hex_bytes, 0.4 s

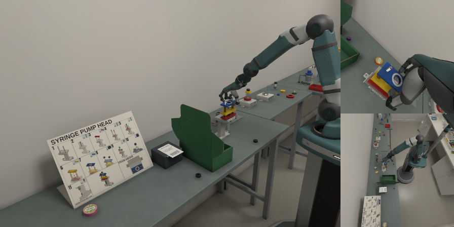R 306 541 1367, 2 100 0, -70 1 72, 34, tips 15 13 110, 15 80 110, 6 44 67. Base. Camera 763, -2 39 92, 100 4 0

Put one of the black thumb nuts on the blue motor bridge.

7FF7FE763800800800A478008008008008008008007ED83F800800800
